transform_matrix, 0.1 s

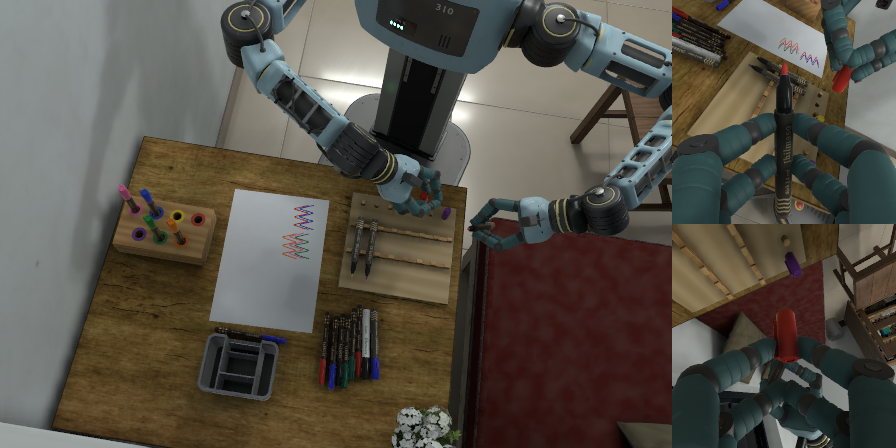R 429 161 189, -24 66 -71, -96 -3 29, 10, tips 18 -11 129, 19 15 131, -19 5 127, -19 -4 127. L 426 272 166, 28 -76 -59, -77 -54 34, 6, tips 19 11 130, 19 -11 130, -19 -12 130, -19 11 130. Base. Camera 957 171 1235, -36 -13 -93, -44 90 4
right matrix: -0.170 -0.956 -0.239 0.429 -0.747 -0.033 0.665 0.161 -0.643 0.292 -0.708 0.189; gripper: 0.010; thumb: 0.018 -0.011 0.129; index: 0.019 0.015 0.131; middle: -0.019 0.005 0.127; ring: -0.019 -0.004 0.127
left matrix: 0.578 -0.768 0.277 0.426 -0.361 -0.544 -0.758 0.272 0.732 0.338 -0.591 0.166; gripper: 0.006; thumb: 0.019 0.011 0.130; index: 0.019 -0.011 0.130; middle: -0.019 -0.012 0.130; ring: -0.019 0.011 0.130
base: 0.000 0.000 0.000

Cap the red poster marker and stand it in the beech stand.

right matrix: -0.364 -0.892 -0.267 0.459 -0.692 0.067 0.719 0.149 -0.623 0.446 -0.642 0.238; gripper: 0.000; thumb: 0.019 0.025 0.100; index: 0.019 -0.037 0.075; middle: -0.019 -0.036 0.082; ring: -0.019 0.037 0.082
left matrix: 0.563 -0.778 0.279 0.438 -0.367 -0.538 -0.759 0.234 0.741 0.325 -0.588 0.166; gripper: 0.000; thumb: 0.019 -0.024 0.105; index: 0.019 0.038 0.072; middle: -0.019 0.037 0.074; ring: -0.019 -0.037 0.076
